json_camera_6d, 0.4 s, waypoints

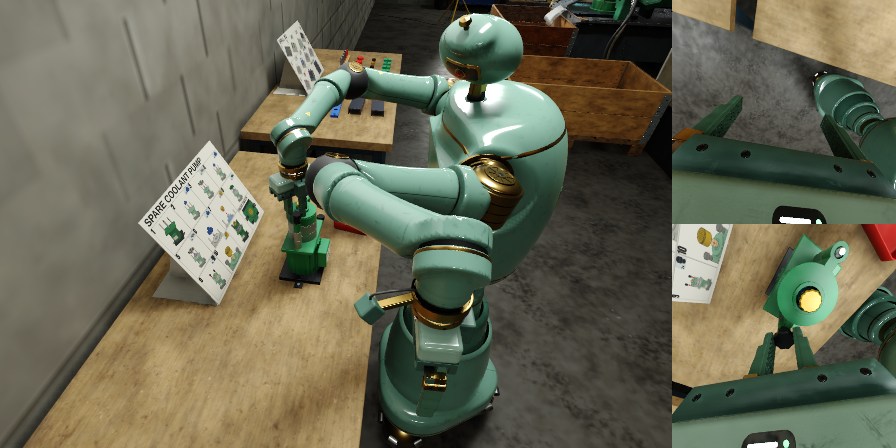R -100 -25 1008, -1 78 63, 81 -37 47, 25. L 118 193 550, -1 78 63, 10 -62 78, 110. Base. Camera 853, 2 -78 -63
{"right": {"position": [-0.100, -0.025, 1.008], "rotation": [-0.593, -0.513, 0.621, 0.805, -0.366, 0.466], "gripper": 0.025}, "left": {"position": [0.118, 0.193, 0.550], "rotation": [-0.995, -0.074, 0.070, 0.101, -0.623, 0.776], "gripper": 0.110}, "base": [0.000, 0.000, 0.000]}

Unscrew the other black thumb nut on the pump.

{"right": {"position": [-0.100, -0.025, 1.007], "rotation": [-1.000, -0.011, -0.019, -0.008, -0.621, 0.784], "gripper": 0.000}, "left": {"position": [0.118, 0.194, 0.550], "rotation": [-0.995, -0.074, 0.070, 0.101, -0.623, 0.776], "gripper": 0.110}, "base": [0.000, 0.000, 0.000]}
